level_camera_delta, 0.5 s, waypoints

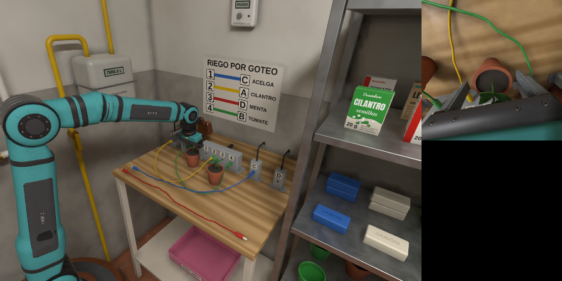R -76 584 988, 10 99 14, -81 0 59, 102. Camera 654, 1 46 89, 100 -2 0

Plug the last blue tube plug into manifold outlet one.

R500503500500500500473
